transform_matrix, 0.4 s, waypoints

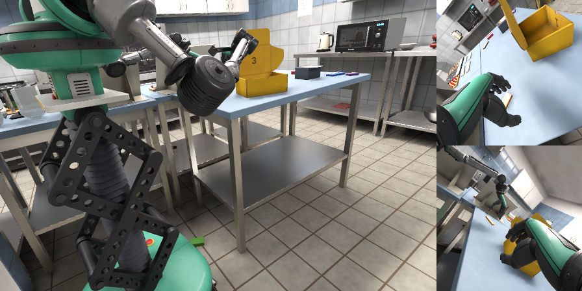R 505 -61 1017, 31 48 -82, 34 75 57, 36, tips 15 21 125, 21 72 126, 4 72 125, -13 73 121, -28 75 109. L 618 289 973, 0 -2 -100, -99 15 0, 68, tips 15 -5 125, 21 -88 126, 4 -88 125, -12 -88 121, -28 -90 109. Base. Camera -149 -768 1117, 57 72 -40, 75 -65 -9
right matrix: -0.889 0.340 0.307 0.505 0.454 0.748 0.484 -0.061 -0.065 0.570 -0.819 1.017; gripper: 0.036; thumb: 0.015 0.021 0.125; index: 0.021 0.072 0.126; middle: 0.004 0.072 0.125; ring: -0.013 0.073 0.121; little: -0.028 0.075 0.109
left matrix: -0.149 -0.989 0.002 0.618 -0.989 0.149 -0.018 0.289 0.017 -0.005 -1.000 0.973; gripper: 0.068; thumb: 0.015 -0.005 0.125; index: 0.021 -0.088 0.126; middle: 0.004 -0.088 0.125; ring: -0.012 -0.088 0.121; little: -0.028 -0.090 0.109
base: 0.000 0.000 0.000

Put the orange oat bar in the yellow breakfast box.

right matrix: -0.838 0.359 0.411 0.512 0.544 0.605 0.582 -0.044 -0.040 0.711 -0.702 1.023
left matrix: 0.293 -0.956 0.005 0.653 -0.956 -0.293 -0.008 0.343 0.009 -0.002 -1.000 0.966; ring: -0.012 -0.089 0.121; little: -0.028 -0.091 0.109
